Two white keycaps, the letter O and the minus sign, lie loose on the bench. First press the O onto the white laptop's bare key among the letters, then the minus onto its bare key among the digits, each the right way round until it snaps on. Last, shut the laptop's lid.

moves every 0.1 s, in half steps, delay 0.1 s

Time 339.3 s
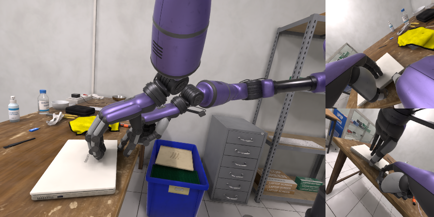C513 R491586423481598494405481475000t557636665i551694712m509570612r483566603l462565596e642506497 L465573391491600498598509517063t526463718i537374720m507373720r478372713l452369691e517423303

Li499501499
Lm500502499
R506498498i500499501
R518496503 L504496494i500499500m500501500
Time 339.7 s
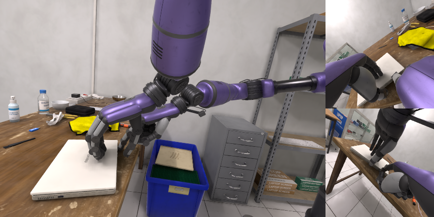C513 R491586423481598494405481475000t557636665i550693711m509570612r483566603l462565596e642506496 L465573391491600499598509517062t526463718i537376719m507375719r478372713l452369691e517423303

R532490509 L504478494i500498501
R542480517 L500456496m500498501
R545468521 L496438496i500499500m500498500e512472508
R537450529 L486426494m500498500e516464506
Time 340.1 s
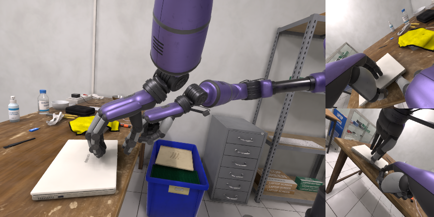C513 R496584425480598495405479475000t557636665i550693712m509570612r483566603l462565596e645507504 L466569390493600499598507517062t526463718i537374720m507375719r478372713l452369691e518422299

R527436535 L474418493
R521424541e507454536 L466418491
R521422541e507452534 L464424489
R517428536e507460528 L466434491
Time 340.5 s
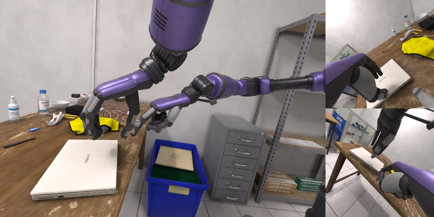C513 R502571433479598495406479475000t557636665i550693712m509570612r483566603l462565596e649501516 L461553389493600500598507517063t526463718i537373719m507374719r478372713l452369691e524415292

R515442528e503470518 L472448491
R511458520 L480464491
R508470514 L488474494
L494484496
